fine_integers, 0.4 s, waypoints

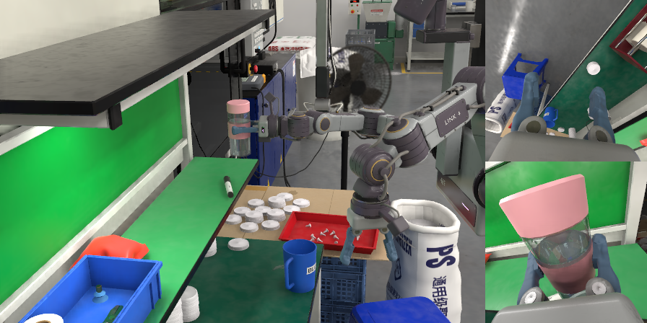R 614 -315 474, 99 -10 0, -10 -99 0, 69. L 371 370 415, 0 1 -100, 100 10 0, 72. Base. Camera 583 1296 937, 1 -94 -33, -100 0 -4
61372,-31528,47391,21680,-1131,21674,6903,37112,36981,41516,-21096,-23229,-59,7200,0,0,0

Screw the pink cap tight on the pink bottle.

61321,-31591,47470,21685,-1110,21681,3200,37119,36914,41505,-21081,-23211,-52,7200,-32,1007,1031
